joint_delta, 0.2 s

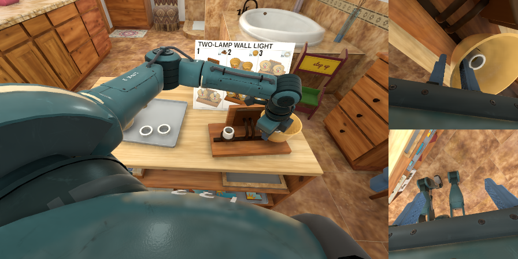R joints 109 52 -85 125 -69 99 -105, 340 -181 284, 0 0 -100, 0 -100 0, 110. L joints 81 24 -90 91 69 -78 146, 524 53 98, 26 -6 -96, 94 -23 26, 26. Torso joints 351. Base. Head 38 49. Camera 91 48 516, 52 40 -75, 61 -79 0

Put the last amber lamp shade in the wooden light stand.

L507504506510507490502500 B500500500
